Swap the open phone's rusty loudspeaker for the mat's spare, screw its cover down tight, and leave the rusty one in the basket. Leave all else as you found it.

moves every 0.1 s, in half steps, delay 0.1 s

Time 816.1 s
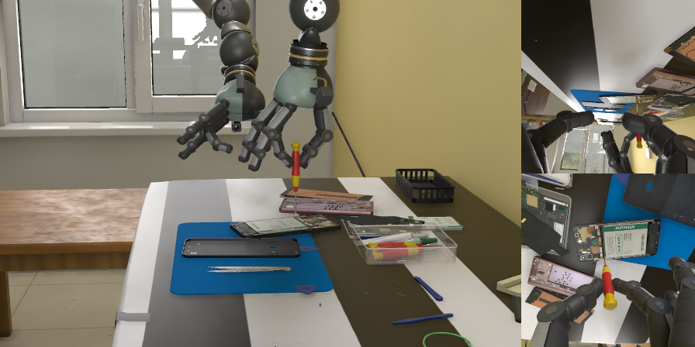C513 R514566544490599507407493464005t500487644i523578645m500510646r477578645e512468471 L492571579503571429600500504029t500524629i523398629m500477631r477397629e438466653

R470494489498392499500
R465496485498392499500
R461496484499394502500
R458498482499392502500
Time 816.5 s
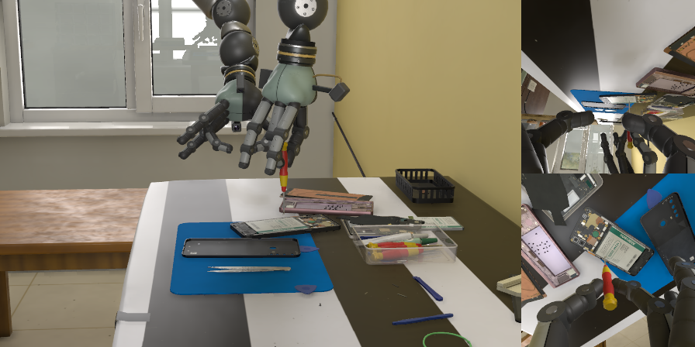C513 R508565542489599498456493411005t500487644i523578645m500510646r477578645e511461477 L492571579503571429600500504029t500524629i523398629m500477631r477397629e438466653

R454498480500392500500
R450500479500392500500
R455500479497394501500e490484524
R454502480499392502500e495502513
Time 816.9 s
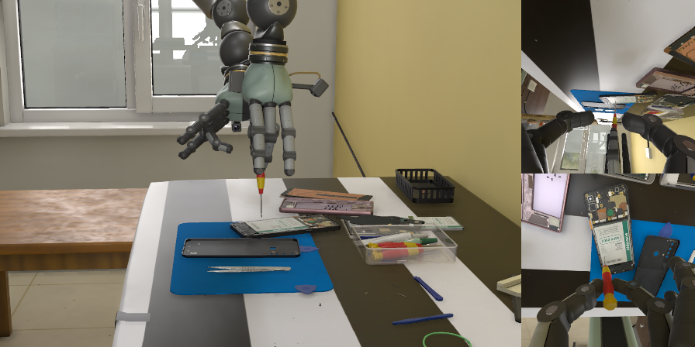C513 R498565537494599490534493406005t500487644i523578645m500510646r477578645e508453483 L492571579503571429600500504029t500524629i523398629m500477631r477397629e438466653

R458504482499394502500e495500513
R464504482500394500500e497504507
R469502487500392500500e497498507
R474502489499400502500m500470482e500510500
